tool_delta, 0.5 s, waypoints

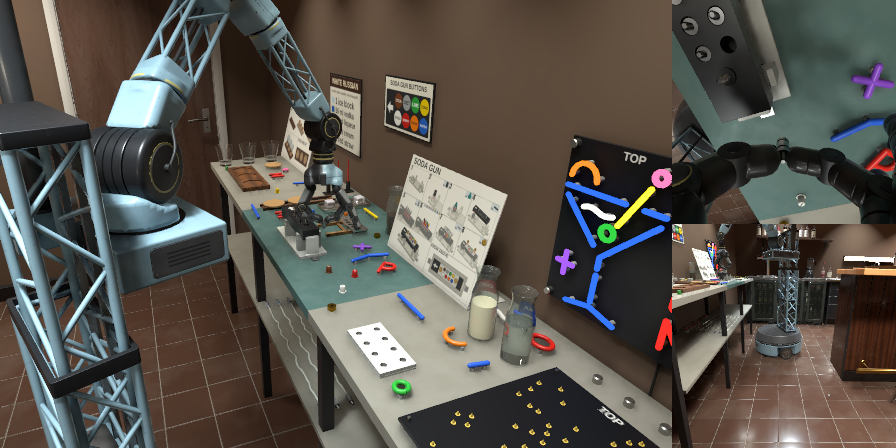R -36 536 1344, 1 99 -12, 100 0 3, 5, tips 0 -16 157, 30 99 175, 0 12 160, -30 96 176. Base. Camera 1554, 0 37 93, 100 0 0

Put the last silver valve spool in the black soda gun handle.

R584451494500501499495t500504498i500500500m500495497r500500500 B500500500
